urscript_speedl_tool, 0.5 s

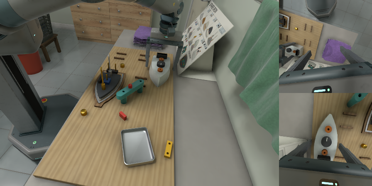R 127 397 628, 0 100 0, -99 0 17, 120. L 17 185 908, 0 100 0, -28 0 96, 128. Base. Camera 448, 4 68 73, 100 -6 0

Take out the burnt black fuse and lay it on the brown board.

speedl(in_tool([-0.001, 0.002, -0.112, 0.00, 0.00, 0.00]), a=5) # right
rq_move(15) # right
speedl(in_tool([0.000, 0.000, 0.000, 0.00, 0.00, 0.00]), a=5) # left
rq_move(0) # left
set_base([0.000, 0.000, 0.000])
